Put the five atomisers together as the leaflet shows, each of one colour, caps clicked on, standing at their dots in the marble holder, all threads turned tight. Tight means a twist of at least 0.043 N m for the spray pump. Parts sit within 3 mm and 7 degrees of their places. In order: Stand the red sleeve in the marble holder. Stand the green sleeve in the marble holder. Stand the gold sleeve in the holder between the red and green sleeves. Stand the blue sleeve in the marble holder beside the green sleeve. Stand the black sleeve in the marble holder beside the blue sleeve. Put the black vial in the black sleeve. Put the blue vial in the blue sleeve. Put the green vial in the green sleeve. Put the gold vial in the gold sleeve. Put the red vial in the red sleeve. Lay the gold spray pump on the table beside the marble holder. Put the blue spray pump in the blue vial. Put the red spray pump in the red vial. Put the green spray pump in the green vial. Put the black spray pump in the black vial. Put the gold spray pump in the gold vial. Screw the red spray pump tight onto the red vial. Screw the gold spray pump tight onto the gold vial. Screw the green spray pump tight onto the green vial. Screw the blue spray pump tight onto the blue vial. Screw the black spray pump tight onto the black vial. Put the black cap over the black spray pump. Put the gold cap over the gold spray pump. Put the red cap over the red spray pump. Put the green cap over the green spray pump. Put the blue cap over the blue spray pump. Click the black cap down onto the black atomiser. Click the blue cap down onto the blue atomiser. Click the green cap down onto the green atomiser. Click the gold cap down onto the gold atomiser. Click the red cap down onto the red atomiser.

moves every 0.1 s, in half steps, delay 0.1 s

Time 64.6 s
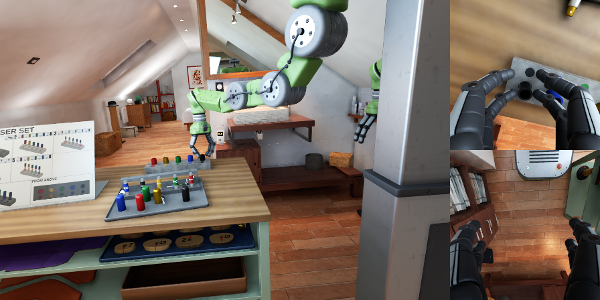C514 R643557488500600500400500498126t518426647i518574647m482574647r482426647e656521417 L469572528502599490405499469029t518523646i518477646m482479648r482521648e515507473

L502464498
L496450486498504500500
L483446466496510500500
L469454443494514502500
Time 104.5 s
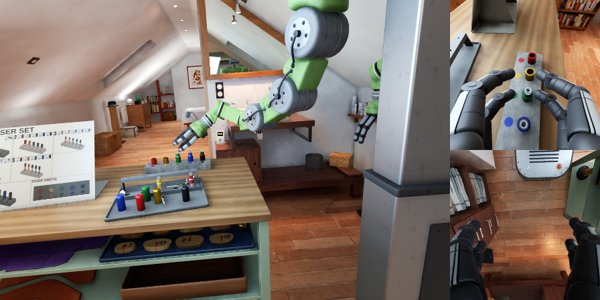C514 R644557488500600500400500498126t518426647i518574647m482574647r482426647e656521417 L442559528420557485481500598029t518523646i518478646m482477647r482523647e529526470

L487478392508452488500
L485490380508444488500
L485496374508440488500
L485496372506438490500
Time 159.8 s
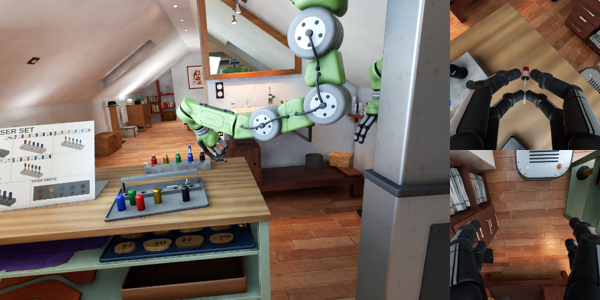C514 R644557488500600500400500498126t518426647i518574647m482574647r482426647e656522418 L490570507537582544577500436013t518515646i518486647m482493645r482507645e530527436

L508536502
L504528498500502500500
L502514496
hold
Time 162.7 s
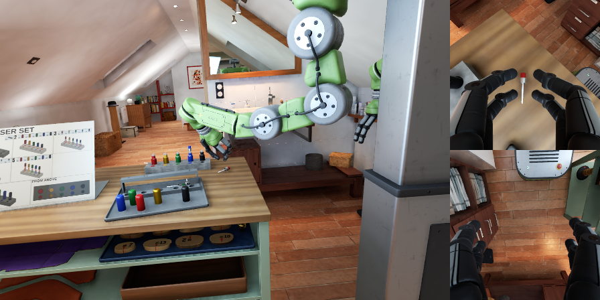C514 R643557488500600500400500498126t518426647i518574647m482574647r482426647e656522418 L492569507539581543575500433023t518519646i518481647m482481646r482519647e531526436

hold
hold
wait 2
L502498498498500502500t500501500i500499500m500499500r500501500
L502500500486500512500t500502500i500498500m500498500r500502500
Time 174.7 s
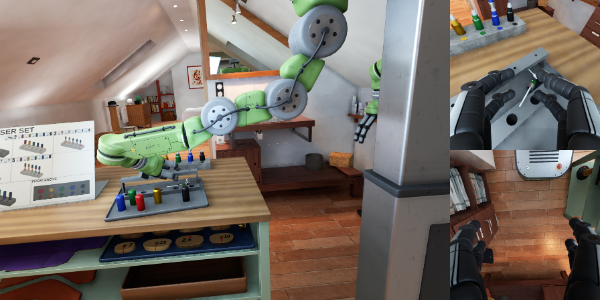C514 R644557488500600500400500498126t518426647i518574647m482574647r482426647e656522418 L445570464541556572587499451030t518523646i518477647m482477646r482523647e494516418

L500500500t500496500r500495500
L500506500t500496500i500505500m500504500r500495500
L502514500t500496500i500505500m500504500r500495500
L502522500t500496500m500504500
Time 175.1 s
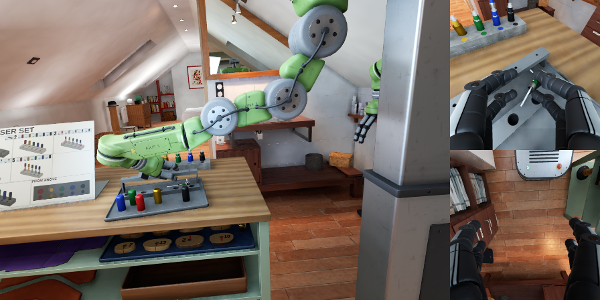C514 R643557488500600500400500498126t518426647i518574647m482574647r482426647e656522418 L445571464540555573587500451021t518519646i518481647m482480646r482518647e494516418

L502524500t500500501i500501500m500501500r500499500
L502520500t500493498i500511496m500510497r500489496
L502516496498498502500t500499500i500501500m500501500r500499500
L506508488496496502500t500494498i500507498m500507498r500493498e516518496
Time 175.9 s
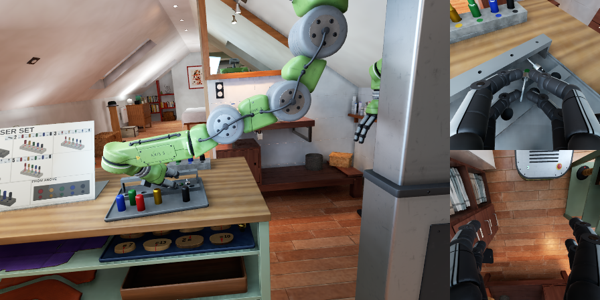C514 R644557488500600500400500498126t518426647i518574647m482574647r482426647e656522418 L446577462536559572589501455009t518513646i518488646m482486647r482511646e498522417

L508498490494492502500r500501500
L510500490494492502500
L510498492494492502500
L508498494m500503499
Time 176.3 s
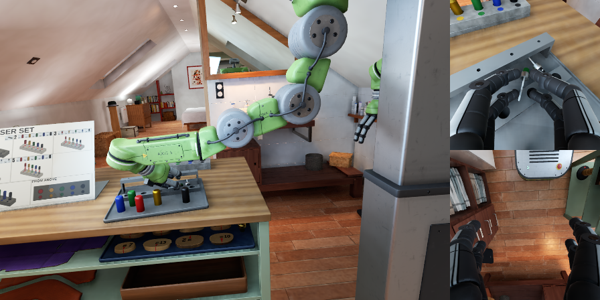C514 R643557488500600500400500498126t518426647i518574647m482574647r482426647e656522418 L447577460530563572592501460012t518514647i518486647m482483647r482515646e504525417

Lm500504499
hold
Lm500504498
Lm500504498
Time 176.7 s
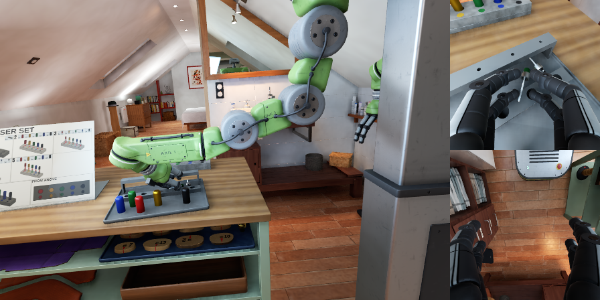C514 R643557488500600500400500498126t518426647i518574647m482574647r482426647e656522418 L448577459529564571593501462012t518514647i518486647m482484647r482515646e506526416

hold
Lm500503499
Lm500503499
hold
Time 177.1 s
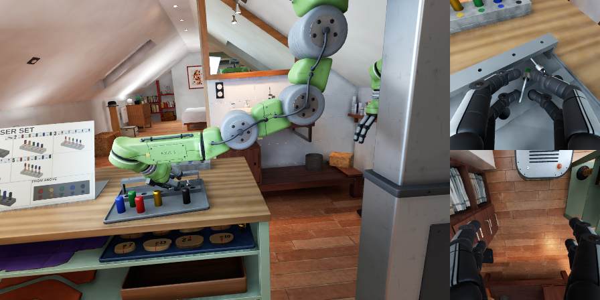C514 R643557488500600500400500498126t518426647i518574647m482574647r482426647e656522418 L448577459529564571593500462012t518514647i518486647m482486646r482515646e506526416

hold
L502496500m500502500
L502494500
Lm500500501
L504498498500498500500m500498501
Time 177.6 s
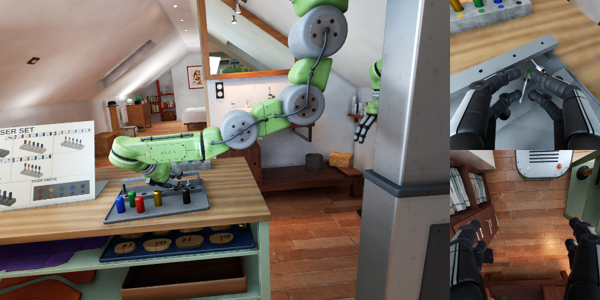C514 R643557488500600500400500498126t518426647i518574647m482574647r482426647e656522418 L448577459529564571593500462012t518514647i518486647m482488646r482515646e506525417

L508498496500494500500
L514498494500492500500
L516498494500492500500m500499500
L514498494500492500500
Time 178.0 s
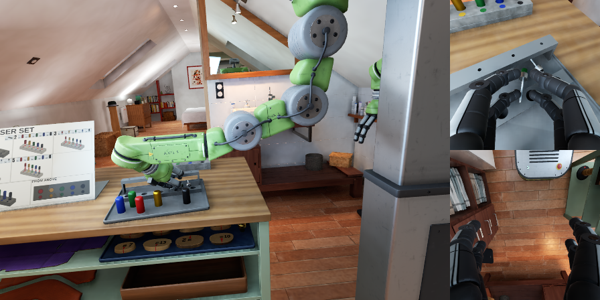C514 R643557488500600500400500498126t518426647i518574647m482574647r482426647e656522418 L449577459526564572594500465012t518514647i518486647m482486647r482515646e509527416

L514498494502492500500
L514498492502492500500
L514500492500494500500
L514498494500494500500
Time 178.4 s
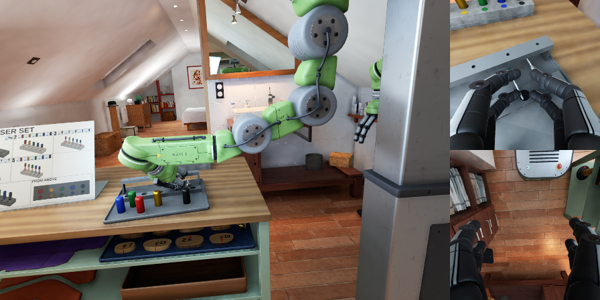C514 R643557488500600500400500498126t518426647i518574647m482574647r482426647e656522418 L452577458522564574596501471012t518514647i518486647m482486647r482515646e515529415

L514498496500492500500
L512498496500494500500
hold
hold
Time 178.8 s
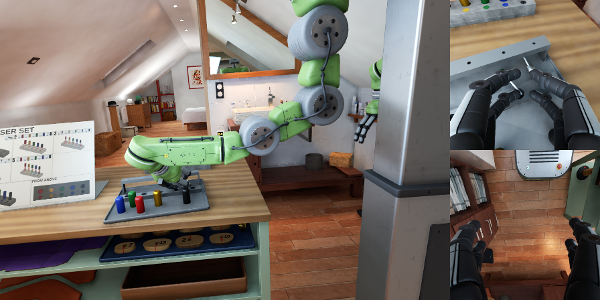C514 R644557488500600500400500498126t518426647i518574647m482574647r482426647e656522418 L454577456518564575597500476012t518514647i518486647m482486647r482515646e520531415

hold
hold
hold
L500484490500496500500t500505500i500495500m500495500r500505500
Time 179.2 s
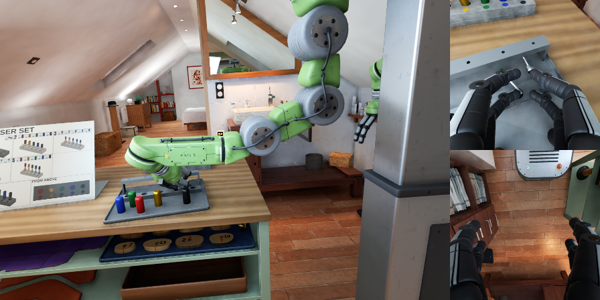C514 R643557488500600500400500498126t518426647i518574647m482574647r482426647e656522418 L454577456518564575597500476012t518514647i518486647m482486647r482515646e519531415

L498472484496492500500t500506500i500494500m500494500
L496472494490478496500m500495500
L496480508486464494500
L494484518484454494500
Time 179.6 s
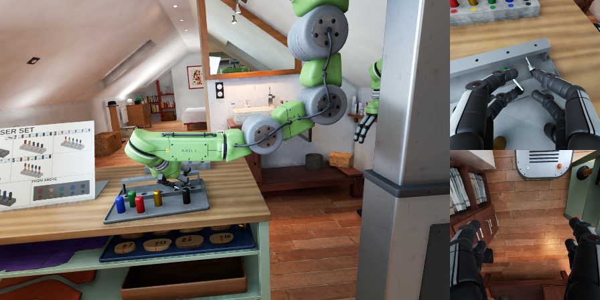C514 R643557488500600500400500498126t518426647i518574647m482574647r482426647e656522418 L453572455510568573599498488023t518520647i518481647m482481647r482519646e525530415

L493484520482446494500
L493484520484444494500
L492486518488446496500
L492494514492454498500
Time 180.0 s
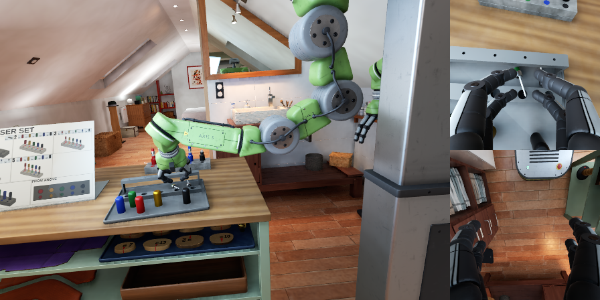C514 R644557488500600500400500498126t518426647i518574647m482574647r482426647e656522418 L450569459486576563596494528024t518520647i518480647m482480647r482520646e536532418

L494500512496466500500
L496502508498482502500
L500500502
hold
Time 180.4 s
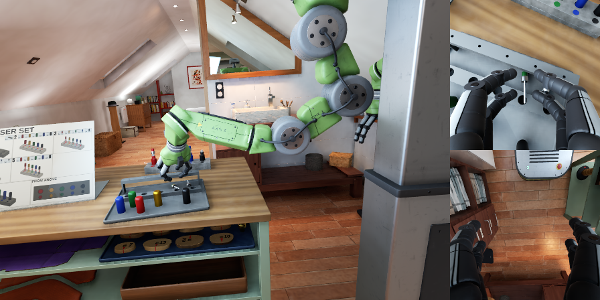C514 R644557488500600500400500498126t518426647i518574647m482574647r482426647e656522418 L448569461474578556588495548024t518520647i518480647m482480647r482520646e541533419

L502498498502500500500
hold
L500498500500500500500
L500498500
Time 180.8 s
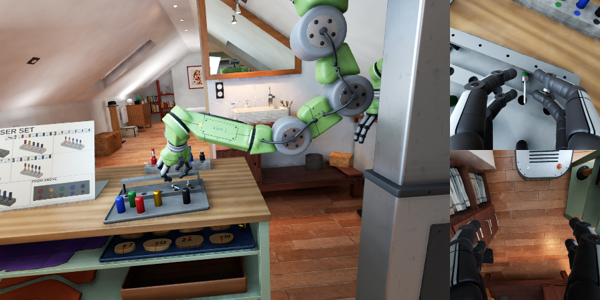C514 R643557488500600500400500498126t518426647i518574647m482574647r482426647e656522418 L448570461473578556587495548024t518520647i518480647m482480647r482520646e541533419

Lt500511500i500489500m500499500r500501500
Lt500525501i500484502
Lt500528501i500482502
Lt500525500i500482501m500499500r500501500
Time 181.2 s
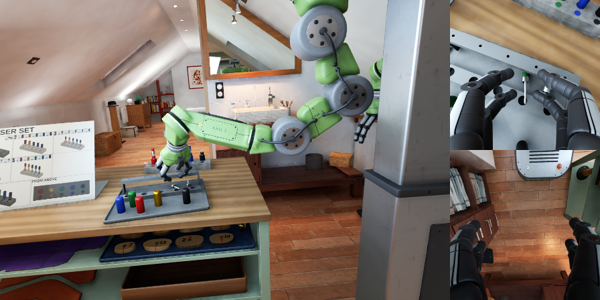C514 R643557488500600500400500498126t518426647i518574647m482574647r482426647e656522418 L448569461473578556587495548051t518536648i518469648m482479647r482520646e541533419

Lt500525497i500482500
Lt500523495i500482499
Lt500519496i500482498
Lt500513497i500482497
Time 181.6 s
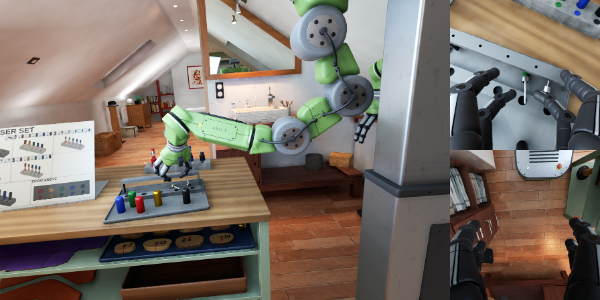C514 R644557488500600500400500498126t518426647i518574647m482574647r482426647e656522418 L448569461473578556587495548096t518564645i518451649m482479647r482521647e541533419

Lt500509498i500482496
Lt500509498i500482495
Lt500508498i500482494
Lt500508497i500486494
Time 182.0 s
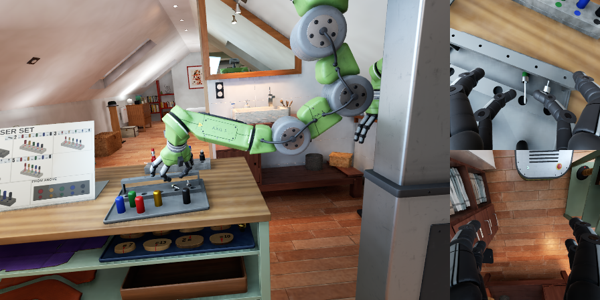C514 R644557488500600500400500498126t518426647i518574647m482574647r482426647e656522418 L448569461473578556587495548126t518580642i518427644m482479647r482521647e541533419

Lt500508496i500489495
Lt500493505i500502503
Lt500499502i500497500
Lt500507496i500493497
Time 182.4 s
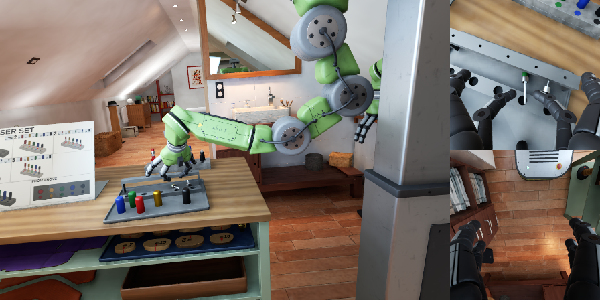C514 R644557488500600500400500498126t518426647i518574647m482574647r482426647e656522418 L448569461473578556587495548126t518586639i518416639m482479647r482521647e541533419

Lt500514491i500489494
Lt500512492i500490494
Lt500507496i500492496
Lt500504498i500494496
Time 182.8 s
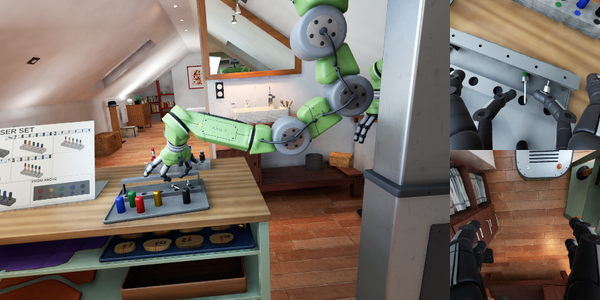C514 R644557488500600500400500498126t518426647i518574647m482574647r482426647e656522418 L448569461473578556587495548126t518595635i518408636m482479647r482521647e541533419

Lt500505497i500494496
hold
hold
L492516518i500499499
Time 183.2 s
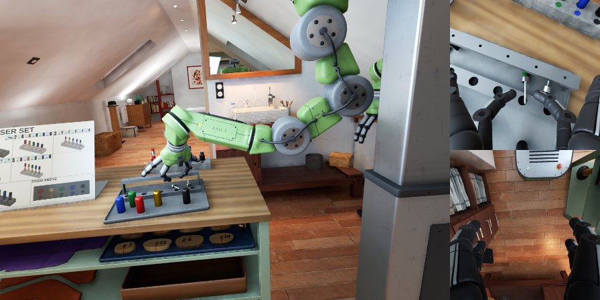C514 R644557488500600500400500498126t518426647i518574647m482574647r482426647e656522418 L448569461473578556587495548126t518601631i518400631m482479647r482521647e541533419

L485532534498502498500t500499500
L487538530
L492532518500500500500
L496526512t500499501
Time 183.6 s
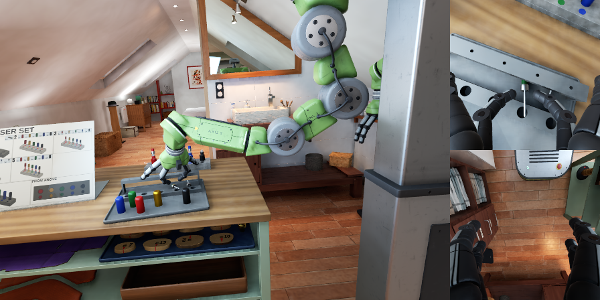C514 R643557488500600500400500498126t518426647i518574647m482574647r482426647e656522418 L446576467475579556588495547126t518600631i518399630m482479647r482521647e537534421

L498518508
L500510504
L502506502t500501500
hold
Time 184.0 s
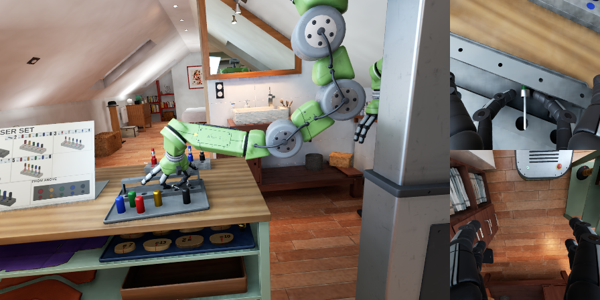C514 R644557488500600500400500498126t518426647i518574647m482574647r482426647e656522418 L445580469475579556588495548126t518600631i518399630m482479647r482521647e537535421

hold
Lt500500499
hold
Lm500508500r500491500
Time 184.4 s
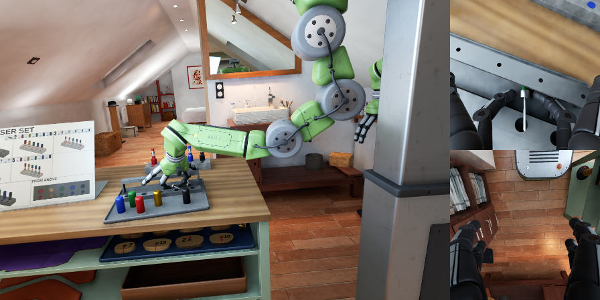C514 R643557488500600500400500498126t518426647i518574647m482574647r482426647e656522418 L445580469474579556588495548126t518600631i518399630m482479647r482521647e537535421

Lt500499501m500511499r500489499
Lt500499501m500512499r500489499
Lm500512497r500488497
Lm500514496r500487497
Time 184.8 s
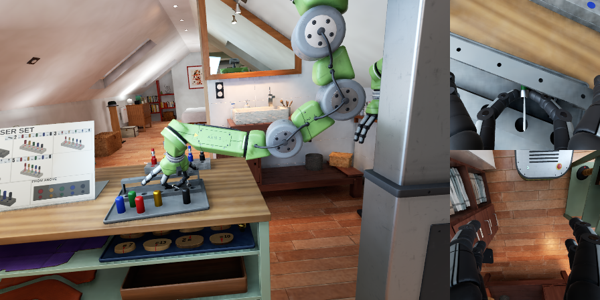C514 R643557488500600500400500498126t518426647i518574647m482574647r482426647e656522418 L445580469474579556588495548126t518600631i518399630m482486647r482514647e537535421

Lt500501499
hold
hold
Lr500488495
Lt500501500
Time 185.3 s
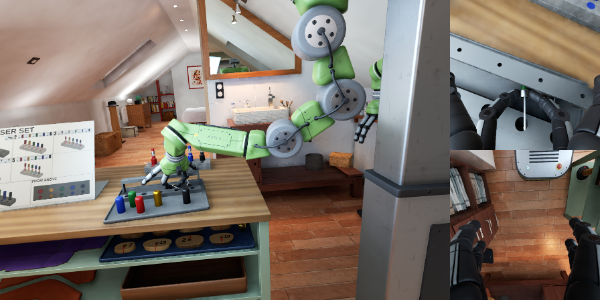C514 R644557488500600500400500498126t518426647i518574647m482574647r482426647e656522418 L445580469474579556588495548126t518600630i518399630m482486648r482514648e537535421

hold
hold
L504486494
L506472486
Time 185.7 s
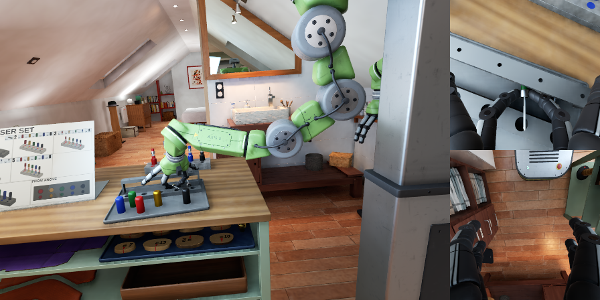C514 R644557488500600500400500498126t518426647i518574647m482574647r482426647e656522418 L445580469474579556588495548126t518601630i518399630m482486648r482513647e537535421

L508468484
L510472482
L510476482
L510474482
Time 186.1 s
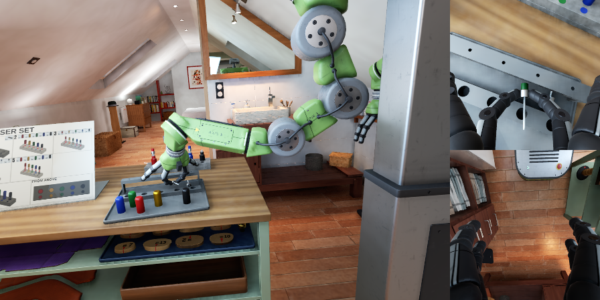C514 R643557488500600500400500498126t518426647i518574647m482574647r482426647e656522418 L446574466474579556588495548126t518601630i518399630m482486648r482513647e538534420

L508466486
L508458492498504500500
L512452510496516500500
L523452529492530498500
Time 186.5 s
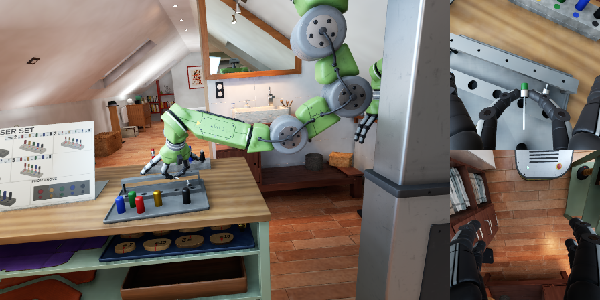C514 R644557488500600500400500498126t518426647i518574647m482574647r482426647e656522418 L448567463475579556588495547126t518601630i518399630m482486648r482513647e539532420

L539468553490542498500
L552486573490552498500
L560504582492560496500
L562514582496564496500
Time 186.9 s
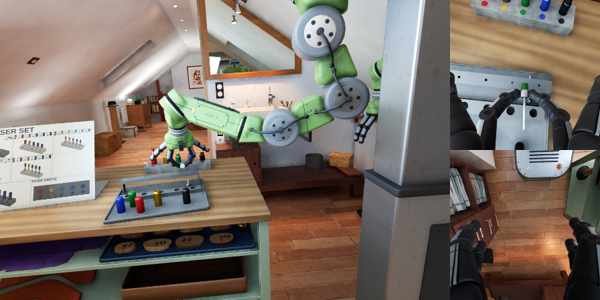C514 R644557488500600500400500498126t518426647i518574647m482574647r482426647e656522418 L458561476495584555599497513126t518601630i518399630m482486648r482513648e533526424

L562516582500566496500
L562518580502566496500
L558522575506560496500
L552530565508554494500
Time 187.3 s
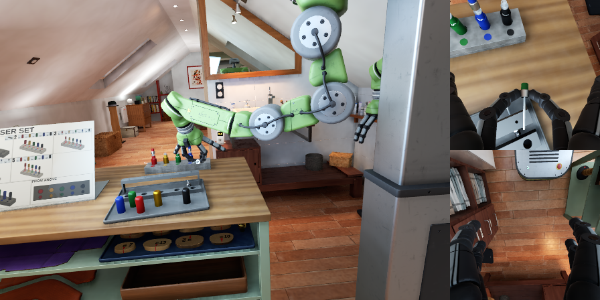C514 R643557488500600500400500498126t518426647i518574647m482574647r482426647e656522418 L470564492520584550595495470126t518601630i518399630m482486648r482513647e528524430

L543538551508546494500
L531544535508536496500
L518546518508524498500
L508544506506514498500
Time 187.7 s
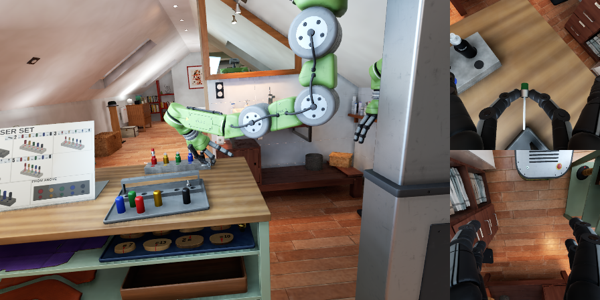C514 R643557488500600500400500498126t518426647i518574647m482574647r482426647e656522418 L480573504541580544579493439126t518601630i518399630m482486648r482513647e522524438

L504536500504506500500
L502526498
L502512496
hold
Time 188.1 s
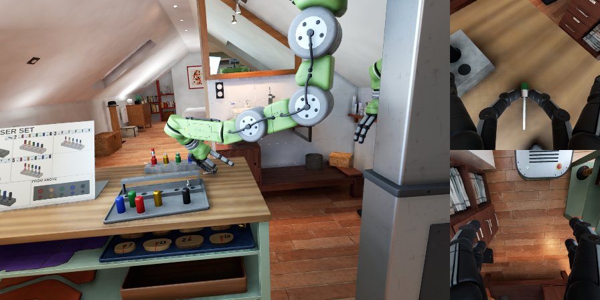C514 R643557488500600500400500498126t518426647i518574647m482574647r482426647e656522417 L481581505544579543574495433126t518601630i518399630m482486648r482513647e520527439

L502500498
hold
Lm500492500r500508500
Lm500491500r500509500
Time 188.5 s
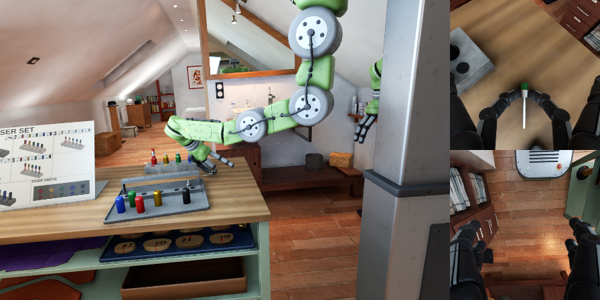C514 R643557488500600500400500498126t518426647i518574647m482574647r482426647e656522418 L481582504544579543575495434126t518601630i518399630m482486648r482513647e520527439

Lm500492499r500508499
Lm500491499r500507500
Lm500490500r500501500
Lm500492501r500499501
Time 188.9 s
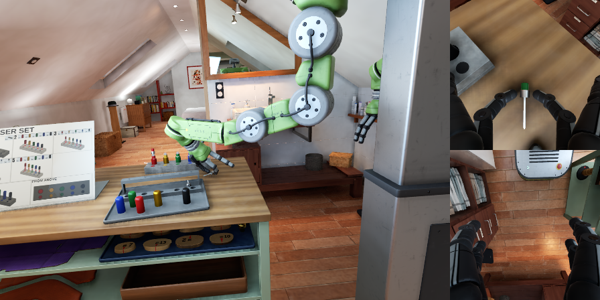C514 R643557488500600500400500498126t518426647i518574647m482574647r482426647e656522418 L481582504544579543575495434126t518601630i518399630m482479647r482522647e520527439

Lm500497503r500497501
Lm500507502
Lt500499500
Lm500508501
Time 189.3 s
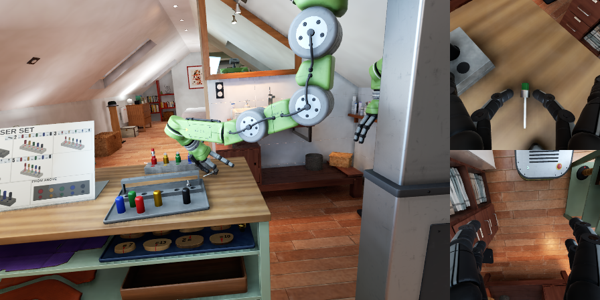C514 R643557488500600500400500498126t518426647i518574647m482574647r482426647e656522418 L481581504544579543575495434126t518601630i518399630m482474648r482520648e520527439

Lm500510500
Lt500499501m500510499
Lm500508497
L504498498t500499500m500501497
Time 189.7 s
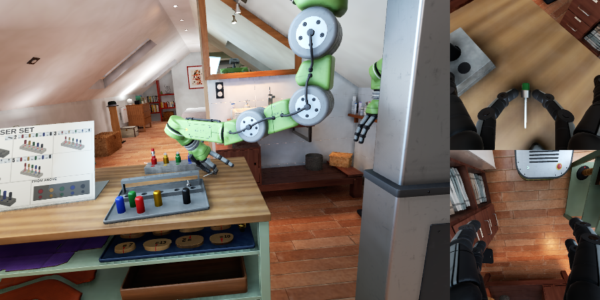C514 R643557488500600500400500498126t518426647i518574647m482574647r482426647e656522418 L481582505544579543575495434126t518600631i518399630m482485649r482520648e520527439

L502484498t500501499m500493498
L500466500t500501499m500491500
L502454498t500499500r500501499
L502450498t500500501
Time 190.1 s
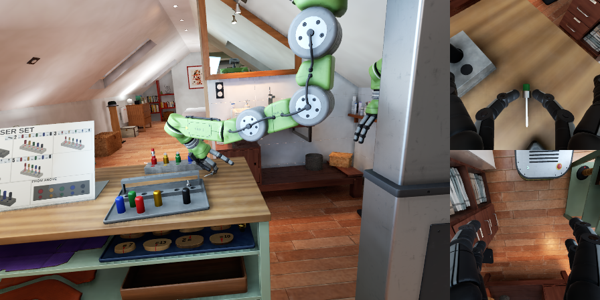C514 R643557488500600500400500498126t518426647i518574647m482574647r482426647e656522418 L481578505544579543575495434126t518600631i518399630m482482646r482520648e520526439

L502466498
L502486498t500499500
Lt500499500
Lt500500499
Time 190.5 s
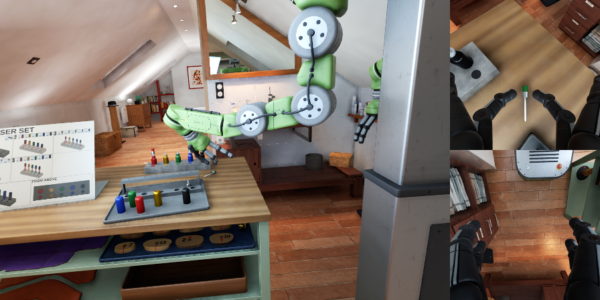C514 R644557488500600500400500498126t518426647i518574647m482574647r482426647e656522418 L481572505544579543575495434126t518600632i518399630m482479647r482521647e520523439

L502500498496500502500t500482511i500529516
L502498496484500512500t500466516i500535517
L502496494471502527500t500464513i500535513
L502496494461502537500t500473506i500520504
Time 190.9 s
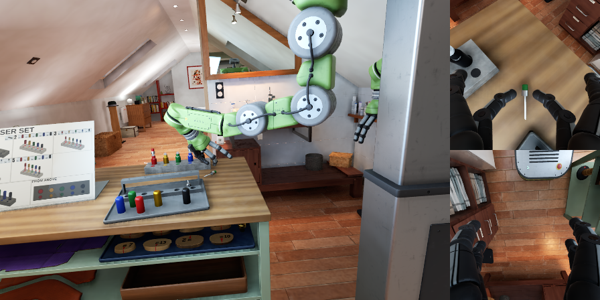C514 R643557488500600500400500498126t518426647i518574647m482574647r482426647e656522418 L481572504541582539575494434126t518583641i518419643m482479647r482521647e521523439

L502498494455502541500t500483501i500513501
L502498496451500543500t500486500i500512500
L500498496451500545500t500485500i500512500
L500498496453500545500t500485500i500511500
